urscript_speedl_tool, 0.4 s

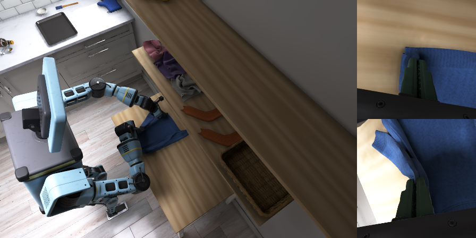R -282 1332 690, 21 87 45, 32 37 -87, 3. L -118 1398 847, 49 86 15, 41 -8 -91, 2. Base. Camera 2236, -1 87 50, 100 1 0

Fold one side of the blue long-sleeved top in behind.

speedl(in_tool([0.007, 0.091, 0.035, -0.15, 0.00, 0.59]), a=5) # right
rq_move(253) # right
speedl(in_tool([-0.001, 0.020, 0.010, 0.02, 0.01, -0.12]), a=5) # left
rq_move(255) # left
set_base([0.000, 0.000, 0.000])
